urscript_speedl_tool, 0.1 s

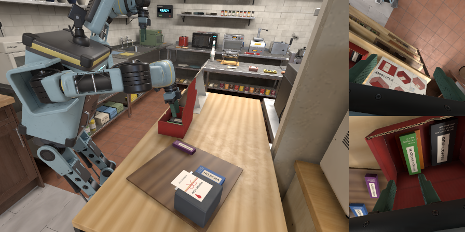R 27 439 871, 25 96 -9, 30 1 95, 44. L -189 130 1286, 0 100 0, -4 0 100, 110. Base. Camera 559, 2 47 88, 100 -4 0

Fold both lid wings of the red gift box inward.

speedl(in_tool([0.000, 0.000, 0.000, 0.00, 0.00, 0.00]), a=5) # right
rq_move(152) # right
speedl(in_tool([0.000, 0.000, 0.000, 0.00, 0.00, 0.00]), a=5) # left
rq_move(0) # left
set_base([-0.011, 0.024, -0.06])
